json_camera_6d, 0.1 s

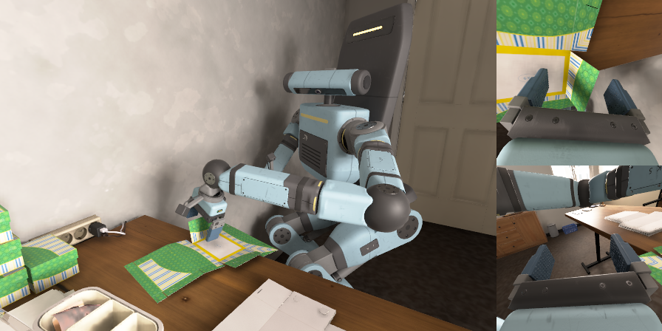R 146 76 924, 52 10 -85, -85 15 -50, 94. L -132 168 852, -29 84 45, -64 -52 56, 94. Camera 438, -1 -96 -27
{"right": {"position": [0.146, 0.076, 0.924], "rotation": [-0.079, -0.984, -0.160, -0.851, 0.150, -0.503], "gripper": 0.094}, "left": {"position": [-0.132, 0.168, 0.852], "rotation": [-0.708, 0.123, -0.695, -0.642, -0.523, 0.561], "gripper": 0.094}}

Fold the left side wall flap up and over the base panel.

{"right": {"position": [0.147, 0.077, 0.924], "rotation": [-0.078, -0.984, -0.160, -0.851, 0.149, -0.503], "gripper": 0.094}, "left": {"position": [-0.127, 0.179, 0.836], "rotation": [-0.703, 0.106, -0.703, -0.653, -0.485, 0.581], "gripper": 0.094}}
